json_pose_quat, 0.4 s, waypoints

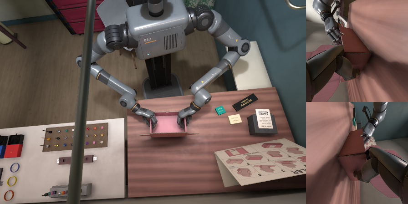R 453 -161 841, 72 2 -69, 22 94 25, 4, tips 13 36 122, 24 54 124, 6 58 125, -14 62 122. L 494 43 826, 63 -12 -77, 20 98 2, 4, tips 11 -36 122, 24 -55 124, 6 -57 124, -13 -57 120. Base. Camera 692 -101 1858, -35 -1 -94, 22 97 -10
{"right": {"position": [0.453, -0.161, 0.841], "rotation": [0.384, 0.152, 0.908, 0.074], "gripper": 0.004, "thumb": [0.013, 0.036, 0.122], "index": [0.024, 0.054, 0.124], "middle": [0.006, 0.058, 0.125], "ring": [-0.014, 0.062, 0.122]}, "left": {"position": [0.494, 0.043, 0.826], "rotation": [0.341, 0.098, 0.934, -0.026], "gripper": 0.004, "thumb": [0.011, -0.036, 0.122], "index": [0.024, -0.055, 0.124], "middle": [0.006, -0.057, 0.124], "ring": [-0.013, -0.057, 0.120]}, "base": [0.000, 0.000, 0.000]}

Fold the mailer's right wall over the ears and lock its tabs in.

{"right": {"position": [0.460, -0.175, 0.835], "rotation": [0.377, 0.122, 0.914, 0.087], "gripper": 0.000, "thumb": [0.019, 0.059, 0.113], "index": [0.023, 0.043, 0.119], "middle": [0.006, 0.050, 0.121], "ring": [-0.013, 0.055, 0.120]}, "left": {"position": [0.484, 0.034, 0.823], "rotation": [0.344, 0.069, 0.936, -0.011], "gripper": 0.000, "thumb": [0.011, -0.058, 0.113], "index": [0.023, -0.039, 0.116], "middle": [0.006, -0.053, 0.123], "ring": [-0.014, -0.055, 0.120]}}
